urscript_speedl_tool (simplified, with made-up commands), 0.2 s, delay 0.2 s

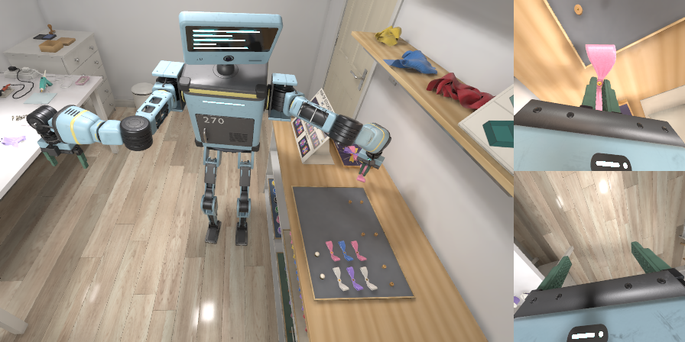R -682 742 756, 0 100 0, 100 0 -4, 110. L 609 866 939, -1 100 0, -80 -1 59, 11. Base. Camera 969, 6 69 72, 100 -8 0

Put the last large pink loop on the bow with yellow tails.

right: speedl(in_tool([0.000, 0.000, 0.000, 0.00, 0.00, 0.00]), a=5)
right: rq_move(0)
left: speedl(in_tool([-0.198, 0.107, -0.003, 0.02, -0.02, 0.50]), a=5)
left: rq_move(254)
set_base([0.000, 0.000, 0.00])
